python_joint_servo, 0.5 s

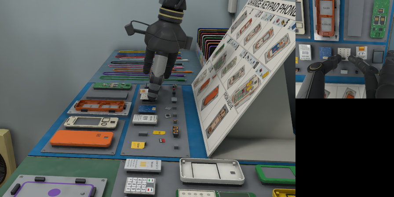R joints 15 66 24 71 -26 61 -76, 827 -27 37, -21 -1 -98, 0 100 0, 18, tips 0 -21 176, 30 122 160, 0 20 178, -30 122 160. Torso joints 573. Camera 866 -776 293, -7 93 -35, 100 7 0
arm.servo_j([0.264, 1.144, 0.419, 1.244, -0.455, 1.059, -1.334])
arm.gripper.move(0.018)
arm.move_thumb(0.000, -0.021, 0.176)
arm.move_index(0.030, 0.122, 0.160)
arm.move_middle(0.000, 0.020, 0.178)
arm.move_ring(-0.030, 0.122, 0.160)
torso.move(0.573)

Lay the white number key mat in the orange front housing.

arm.servo_j([0.345, 0.968, 0.403, 1.587, -0.496, 0.770, -1.283])
arm.gripper.move(0.003)
arm.move_thumb(0.000, -0.020, 0.175)
arm.move_middle(0.000, 0.017, 0.177)
